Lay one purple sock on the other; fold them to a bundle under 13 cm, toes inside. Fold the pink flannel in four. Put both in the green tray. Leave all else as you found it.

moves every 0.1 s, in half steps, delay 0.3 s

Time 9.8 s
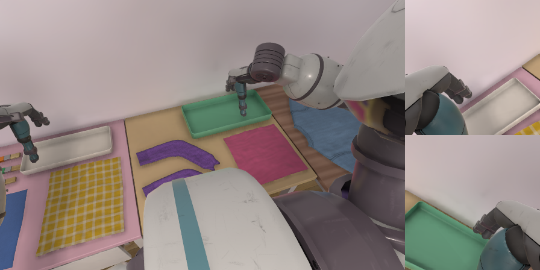C550 R531643415501600500473501596119t521486652i530630654m506630655e647625377 L373632359499600500526500404119t521513652i530370654m506370654e402635238

hold
B498498501
B493492503
B486483506
B479475510
B474469512
B471467513
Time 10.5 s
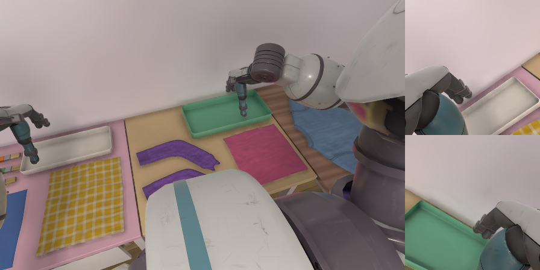C550 R531643414501600499473501596119t521486652i530630654m506630655e647625377 L374633357500600500527500404119t521513652i530370654m506370654e403635237

B470466513
B472468513
B477473511
B483480508
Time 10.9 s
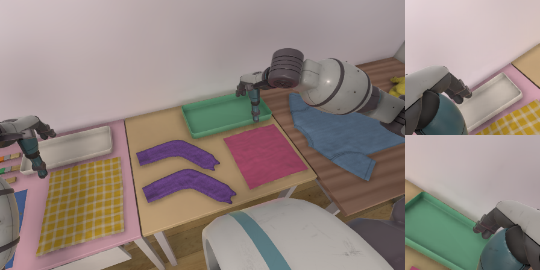C550 R543642405500600500469500595119t521486652i530630654m506630655e660625372 L389632342499600500531500405119t521513652i530370654m506370654e422635223

B490488504
hold
hold
hold
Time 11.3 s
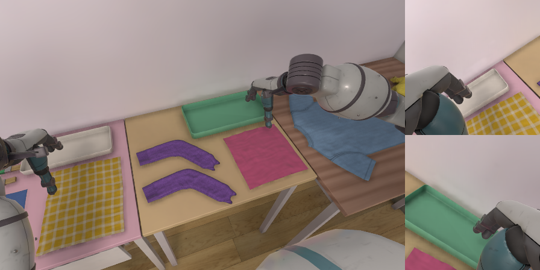C550 R551642400500600500467500594119t521486652i530630654m506630655e668625370 L398631333499600500533500406119t521513652i530370654m506370654e433635215

hold
hold
hold
hold
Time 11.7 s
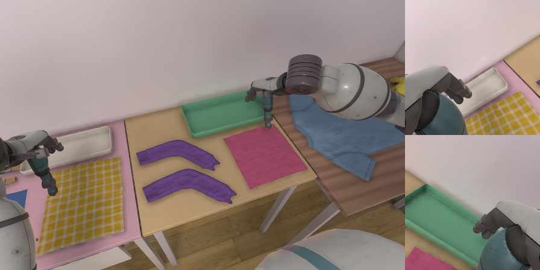C550 R549643400501600500467501594119t521486652i530630654m506630655e668625370 L396633333499600500533500406119t521513652i530370654m506370654e433635215

hold
E499500
E486494
E458483
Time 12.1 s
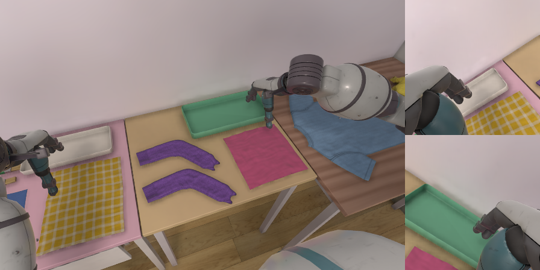C550 R550643400501600500467501594119t521486652i530630654m506630655e668625370 L397632333499600500533500406119t521513652i530370654m506370654e433635215

E425469
E401459
E395457
E413464
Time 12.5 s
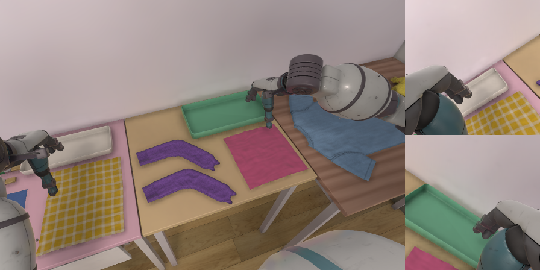C550 R550643400501600500467501594119t521486652i530630654m506630655e668625370 L397632333499600500533500406119t521513652i530370654m506370654e433635215

E445477
hold
hold
hold
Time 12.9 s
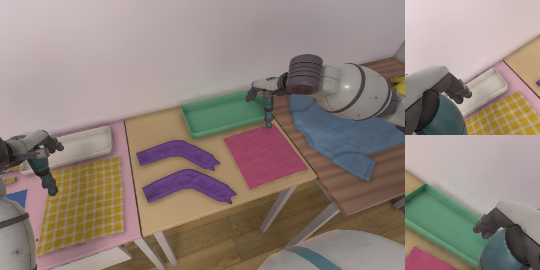C550 R550643400501600500467501594119t521486652i530630654m506630655e668625370 L397632333499600500533500406119t521513652i530370654m506370654e433635215

hold
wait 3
Li498500500m500512500
Li495500500m500542491
Li493500499m501567464
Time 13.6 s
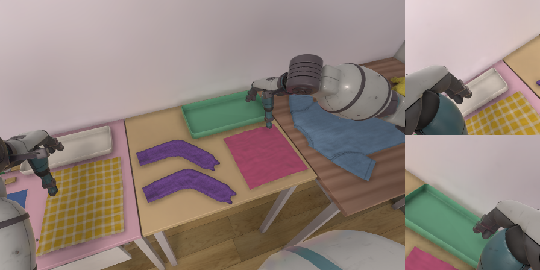C550 R550643400501600500467501594119t521486652i530630654m506630655e668625370 L397632333499600500533500406119t521513652i530370654m506370654e433635215

Li494500499m502558446
Lm501530455
Lm501508479
Lm501503491
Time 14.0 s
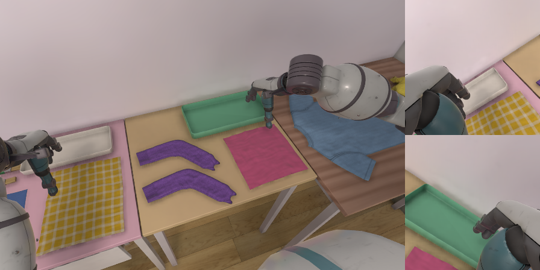C550 R550643400501600500467501594119t521486652i530630654m506630655e668625370 L397632333499600500533500406089t521514652i524371653m507438620e433635215

Lm501500494
hold
hold
Ri498500500m500488500
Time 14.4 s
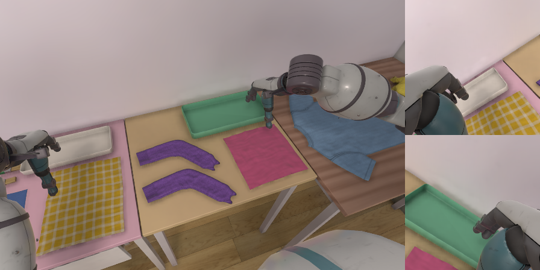C550 R550643400501600500467501594119t521486652i530630654m506630655e668625370 L397632333499600500533500406085t521514652i522371653m508446595e433635215

Ri495500500m500458491
Ri493500499m501433464
Ri494500499m503442446
Rm501470455
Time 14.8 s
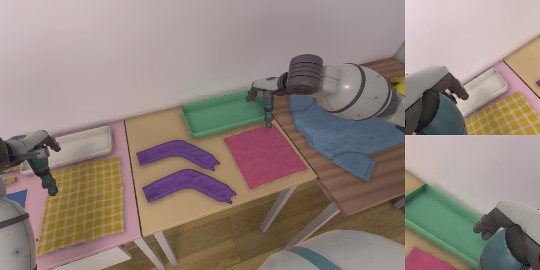C550 R550643400501600500467501594114t521486652i528629654m506612653e668625370 L397632333499600500533500406085t521514652i522371653m509445593e433635215

Rm501494477
Rm501499490
hold
hold
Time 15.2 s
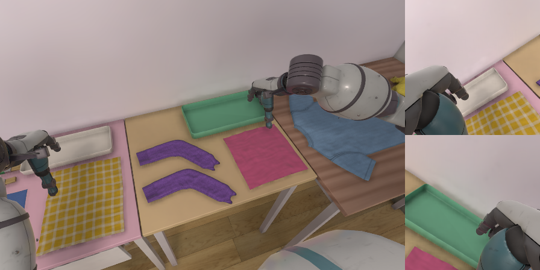C550 R550643400501600500467501594085t521486652i522629653m508555600e668625370 L397632333499600500533500406085t521514652i522371653m509445593e433635215

R484508492500506500500t500503501i500490502m500499499 L512512517t500497501i500510502
R464518481500512500500t500506501i500487502 L528526535t500494501i500513502
R444530472500518500500t500509501i500486501 L542542552t500491501i500514501
R433534469500522500500t500510500i500489500 L549548562t500490500i500511500
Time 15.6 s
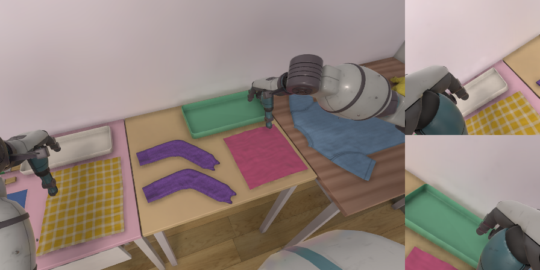C550 R549643400500600500468500595083t521487652i522627653m509555594e667626370 L398633334499600500533500406084t521513652i522373653m509445593e433635215

R426536464500524500500t500510500i500489500e403536501 L554552569t500490500i500511500
R426538464500526500500t500510500i500489500e402532499 L554552569t500490500i500511500
R426538464502526501500t500510500i500489500 L556554570t500490500i500511500
R426538464503524499500t500511500i500490500 L557554568t500489500i500510500e525538551
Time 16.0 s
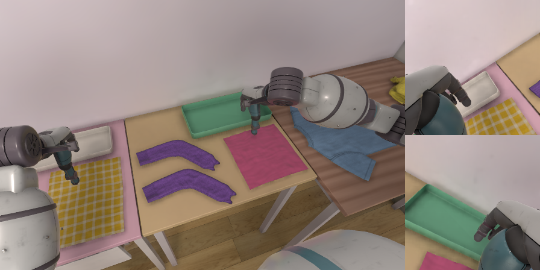C550 R538648394500600499480501598065t522498653i522611654m509554593e655631371 L406641344499600499533500406065t522502653i522389654m509445593e434638220

R427538462501524498500t500511500i500490500e403522491 L557554568t500489500i500510500e529540553
R426536464500524500500t500511500i501489500e414474520 L557552568t500489500i501511500
R428534465500524500500t500511500i501489500e425432545 L555550567501500498500t500489500i501511500
R435532470500522500500t500510500i500494500e426416550 L550548563t500490500i500505500
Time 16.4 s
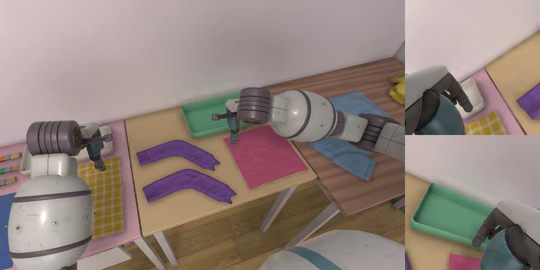C550 R522657386501600500500500600042t522512653i522596654m509554593e630639369 L419653360499600499533500406043t522488653i522404654m509445593e439646232

R443530471499520502500t500510500i500496500e429430535 L545544556t500490500i500504500
R450526475499518502500t500510500i500497500e435448521 L538538546t500490500i500503500
R459520479500514500500t500501500i500496500m500500499e445466510 L533530539t500499500i500504500
R468516483498510499500t501512497i502484496m500500497e454478503 L527524532t501488497i502516496m500500497
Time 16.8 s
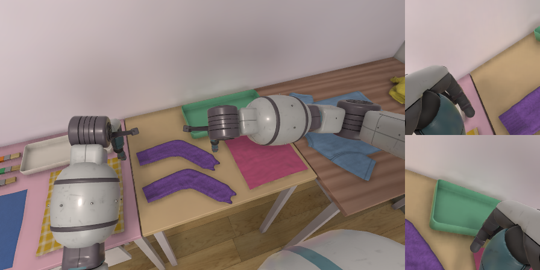C550 R509663380501600500514500599026t522523653i523586655m509554593e618629375 L428661371500600499533499406027t522477653i522413654m509445593e443650241

R481508489t500501500i500499500m499500500e475490502 L516514518t500499500i500501500m499500500
R493502497i500501500m500500501 Li500499500
Rt500510498i501493498m500500499 Lt500490498i501507498m500500499
Rt499499500i499504501m500500501 Lt499501501i499496501m500500501
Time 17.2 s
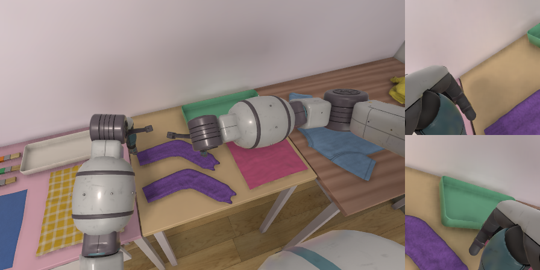C550 R501667376501600500524500597010t522534652i524575653m508554591e605620378 L434668379500600499533499406010t522466652i524424653m509445591e448655248

R501502498t500502500i500501501m500500501 L501504498500502500500t500498500i500499501m500501500
R503520495500498500500t500495502i499509502 L507520494500508500500t500505501i499492502m500500501
R506536492499496502500t500498501 L511538490500514500500
R508546488499494502500 L515546487502514501500
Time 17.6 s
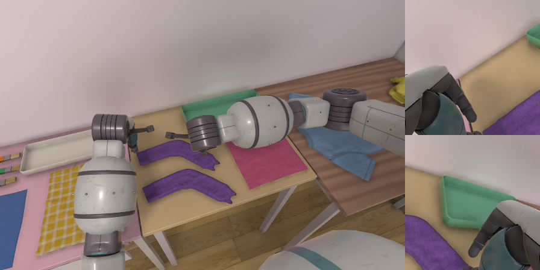C550 R501668376500600500524500597011t521535652i523579654m508554593e605621378 L434668379500600500533500405012t521465653i523421654m508446593e448655248

R508542488 L515542487502512501500
R504536491502498501500 L511538490
R503530495 L507532494
R502522496 L503524497
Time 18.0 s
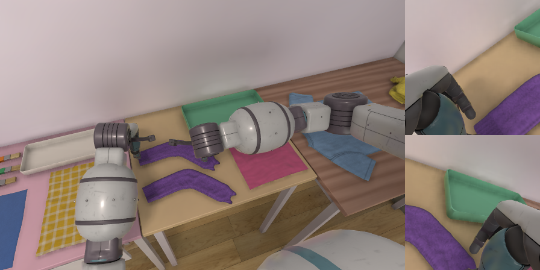C550 R502675374500600499521501598015t521533653i523583655m508554593e607624377 L437675377500600500525500403015t522467653i523418655m508445593e449656244

R503514499 L501514498
R501508503 L500508500
R500508500 L500510500
R500508500 L500510500
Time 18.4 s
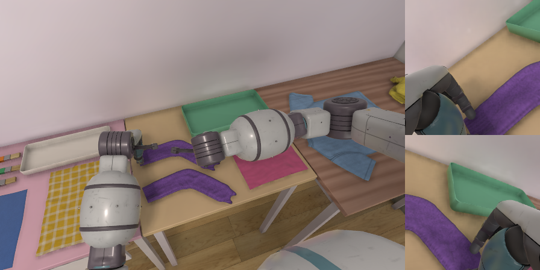C550 R503680373500600500520500598015t521533653i523584655m508554593e609627375 L438681376500600500523500403015t522467653i523417655m508445593e451657241

R500508500 L500510500
R500508500 L500510500
R500510500
R499510502 L500510500i499498501
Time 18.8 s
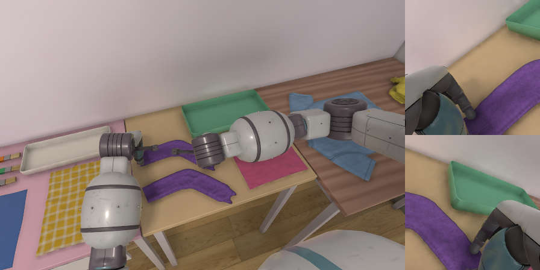C550 R503682373499600500520500598015t521533653i523584655m508554593e609628375 L438682376500600501523501403015t522467653i523418655m508445593e451658240

R499510502 Lt500500501
R500512500
Ri499500500 L500512500i499497500
R500510500
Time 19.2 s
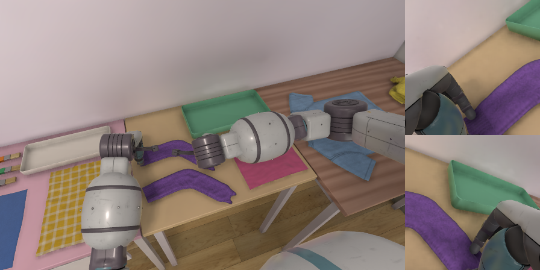C550 R503683373499600501521499598015t521533653i523583654m508554593e609628374 L438682376499600501523501403015t521467653i523418655m508445593e451658240

Lt500501500i499497500
Rt500499500
hold
Li499497501
Rt500501500 Lt500498500i500499501
Rt500504500i500496500 Lt500495500i500503500
L500510500i500505500
Rt500504500 Lt500495500i501505500
Rt500504500i500495500 Lt500495500i501505500
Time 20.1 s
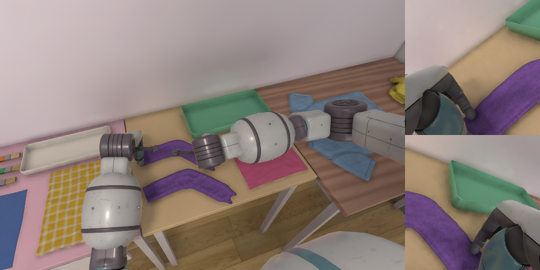C550 R503683373499600501520499598015t521534653i523583655m508554593e609628374 L438682376499600501523501403013t521465653i523418655m508445593e451658240

Rt500504500 Lt500495500i501506500
Rt500504500i500495500 Lt500495500
R498508499t500504500i501495500 Lt500495500i500506500
Rt500504500i501494500 Lt500495500i501506500
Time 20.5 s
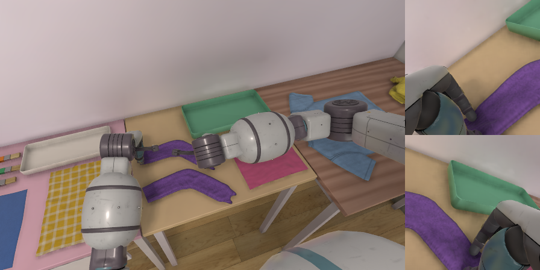C550 R503683373499600501521499598009t521537653i523580655m508554593e609628374 L438682376499600501523501403006t521460653i524422655m508445593e451658240

R498510499t500504500i501494500 Lt500495500i501507500
Rt500504500i501494500 Lt500495500i501508500
Rt500504500i501493500 Lt500495500i501508499
Rt500504500i501493499 Lt500495500
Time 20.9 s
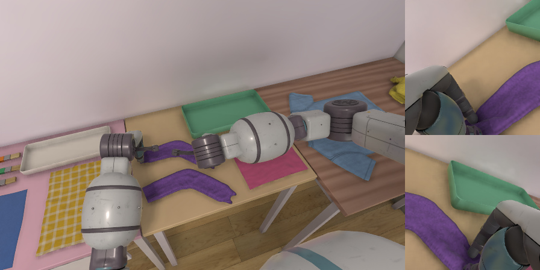C550 R503682373499600501521499598002t521542653i524575655m508554593e609628374 L438682376499600501523502403000t521454654i524428656m508445593e451658240

Rt500504500i501492499 Lt500493499i501503499
R500508500t500504500i501493499 Lt500493498i501508498
R500508500t500505500i501494499 L498510499t501490496i502513496m500500496
Rt500505500i501495499 Lt501487495i503517495
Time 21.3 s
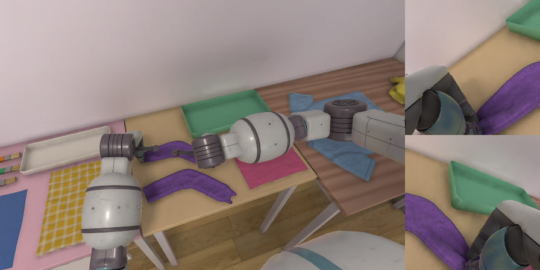C550 R503683373499600501521499598000t521547653i525568656m508554593e609628374 L438682376499600501523501403000t522451654i524431656m508445593e451658240

R500510500t500506500 Lm500500496
Rt500504499 Lm500500496
Rt501507497i501492497m500500498 L500510500m500500496
Rt502511496i502487496m500499496 L500512500m500500496
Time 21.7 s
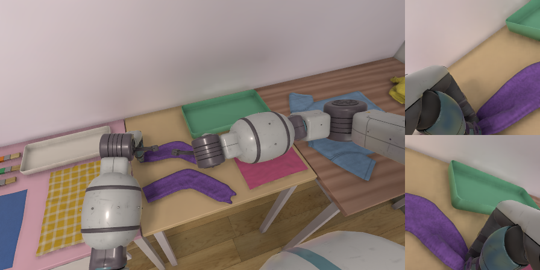C550 R503682373499600501520500598000t521549654i525564655m508554593e609628374 L438682376499600501523501403000t522451654i525433656m508445589e451658240

Rt502513496i502487496 Lm500500496
Rm500500496 Lm500500496
Rm500500496 Lm500500496
Rt502514496i502487496m500500496 Lm500500497
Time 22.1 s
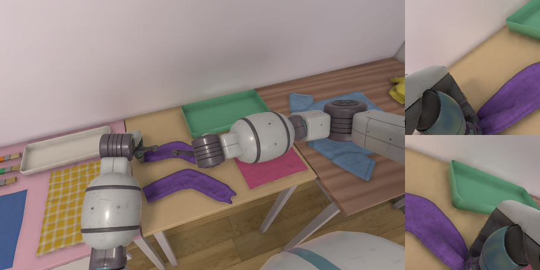C550 R503683373499600500520500598000t521550654i525564655m508554590e609629374 L438682376499600501523501403000t522451654i525433656m508445584e451658240

Rm500500496 Lm500499498
Rm500500496
Rm500500496
R502504501m500500496 L500506500
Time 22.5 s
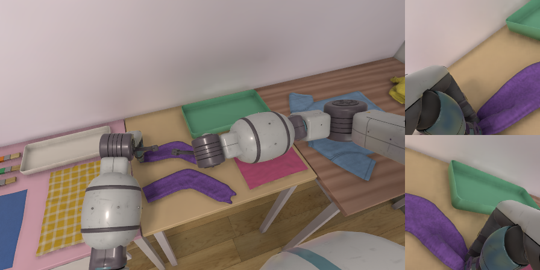C550 R503683373499600500520500598000t521550654i526563655m509554585e609629374 L438682376499600501523501403000t522451654i525433656m508445579e451658240

R502482501m500501497 L501484498
R502458501499500497500e496476514 L501460498498502499500
R501438498m500502499e489442528 L500438496498502499500
R502434492e484420539 L502432492
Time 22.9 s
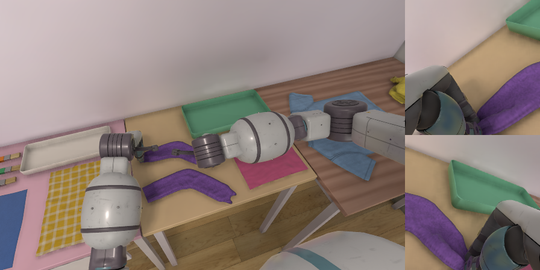C550 R503682373499600500520500598000t521550654i526564655m509554580e609629374 L438682376500600501523501403000t522451654i525433656m508444579e451658240

R501440489e483420536 L499438488499500497500
R501454487e486436526 L500454487
R499474493t502506498i500496499m500499502e490460513 L499474493498500499500
R500492496m500499505e496486505
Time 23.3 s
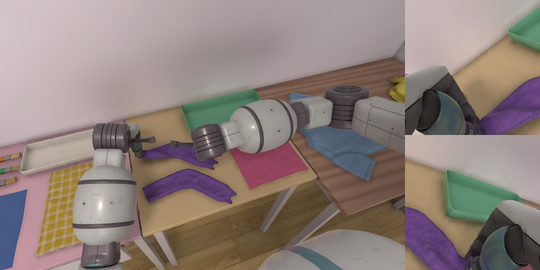C550 R503669372500600500520500598000t520550654i526564655m509556579e606615381 L438669374500600500522500403000t522452654i525433656m508444579e447654242

Ri500496499m500499506 L500502500
Rt501502499i499500500m500499507
Rt501502499i500501500m500499507
Ri500499500m500500506
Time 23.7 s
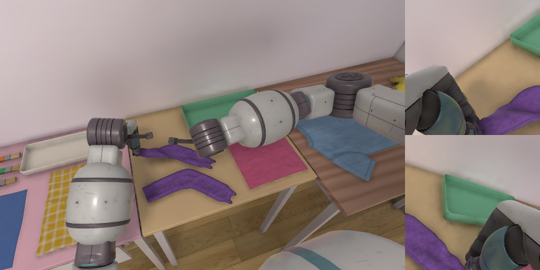C550 R503666371500600500520500598000t520549654i525565655m509555582e605610383 L438665373500600499522499403000t522452654i525433656m508444579e446653242

Rt501503499
hold
Rt502505499i501497499
Ri501496499m500500498
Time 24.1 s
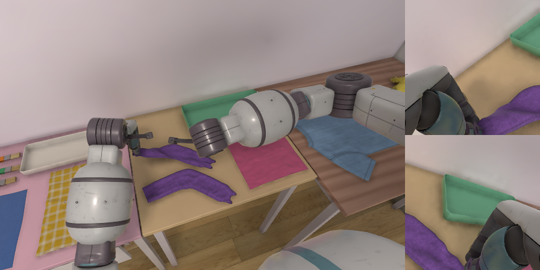C550 R503666371500600500520500598000t520549654i525566655m509554591e605610383 L438665373500600499522499403000t522452654i525433656m508444579e446653242

Rm500500497
Rt501504499m500500496
Rt501503499i500499499m500500499
Rt501502499m500500501
Rt501502499i500501500m500500503
Rt501502499m500500503
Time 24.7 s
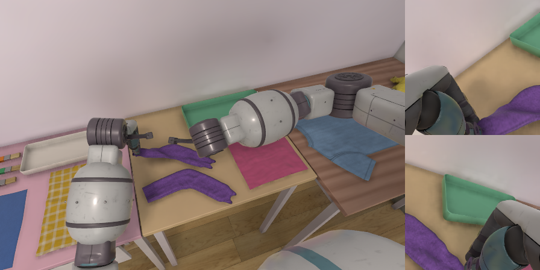C550 R503666371500600500520500598000t520549654i525565655m509555588e605610383 L438665373500600499522499403000t522452654i525433656m508444579e446653242

Rt501503499m500500503
hold
hold
hold
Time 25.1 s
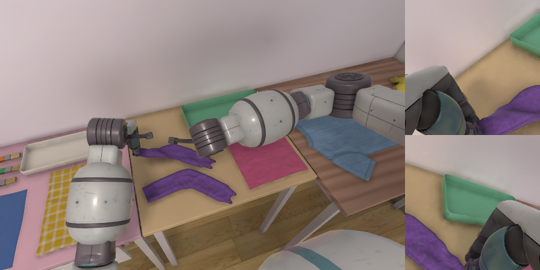C550 R503666371500600500520500598000t520547654i526563655m508554592e605610383 L438665373500600499522499403000t522452654i525433656m508444579e446653242

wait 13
Rt501503499i500503501
hold
Ri500502500
Rt501505498i501497499m500500498
R497504501t501505498
R489516506t500497499i499507501m500500499e489482504
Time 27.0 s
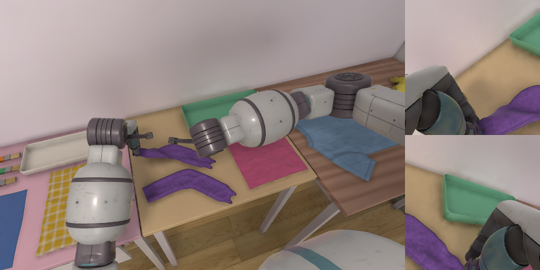C550 R503666371500600500520500598000t520548653i526566655m508554592e605610383 L438665373501600499522499403000t522452654i525433656m508444579e446653242

R482528510498498499500t500485500i498520502m500500501e481472507
R479532512t500479500i497526502m500500502e481482502
R482536510i497523500m500500502e486504496
R485536509t500491500i498510498
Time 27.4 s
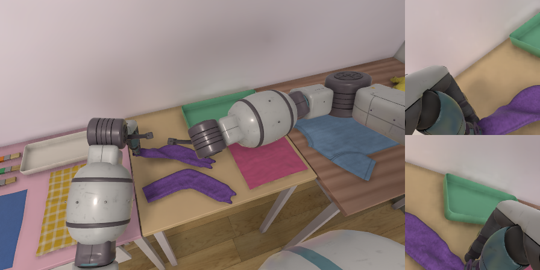C550 R501668372500600500520500598000t520544653i526569656m509554591e603607383 L438665373500600499522499403000t522452654i525433656m508444579e446653242

R490538507t501498500i499502498
R495538502i500499499
R497538501
R498534499t500501500i499500500
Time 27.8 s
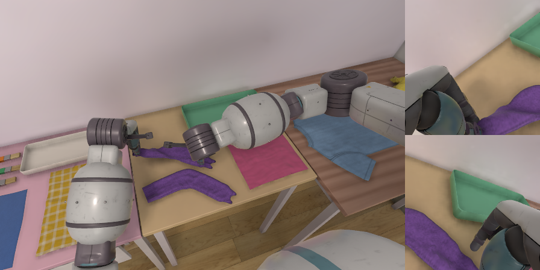C550 R498676374501600499520501598024t520527653i523589655m509554593e601609382 L438666373500600499522499403000t522452654i525433656m508444579e446653242

R500524500i499499500e499506497
hold
Rt500499500
Rt500503500i500496499m500500499 L500500500
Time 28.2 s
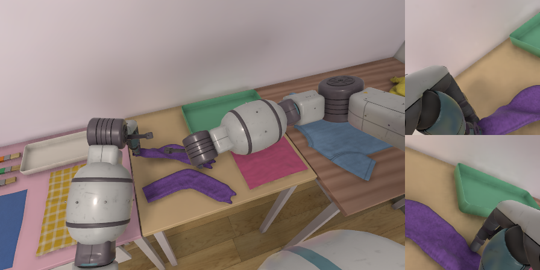C550 R498682374501600499520501598023t521528653i522589655m509554593e601612381 L438666373500600499522499403000t522452654i525433656m508444579e446653242

Rt501507499i501491498m500500496
R500506500t501510499i502488498
Rm500500496
R501506498t500506499i501493499m500500496
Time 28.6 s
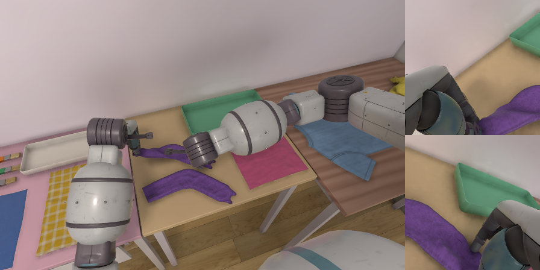C550 R498683374500600500520500598019t521531653i523585654m509554591e601612381 L438665373500600499522499403000t522452654i525433656m508444579e446653242

Rt500505499i500494499m500500496
R501506498m500500496
Rt500504500i500496500m500500496
R499506497t500503500i500496500m500500496
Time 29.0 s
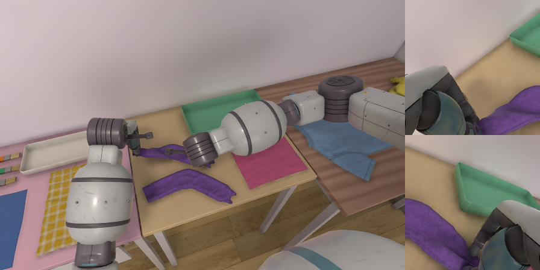C550 R498683374500600500520500598005t522539651i524576653m509554586e601612381 L438665373500600499522499403000t522452654i525433656m508444579e446653242

R499508497t500503500m500500496
Rt500503499i501495499m500501497
Rt500504500i501494499
Rt500503500
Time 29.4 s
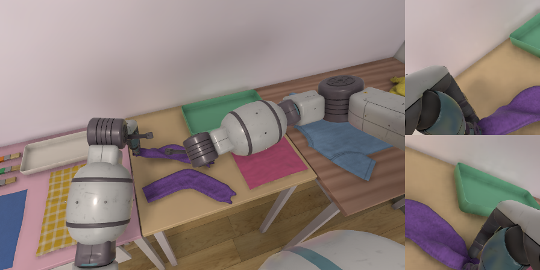C550 R498683374500600500520500598001t522543651i524574653m509555581e601612381 L438665373500600499522499403000t522452654i525433656m508444579e446653242

hold
Rt500503499i501495499
hold
R500494496
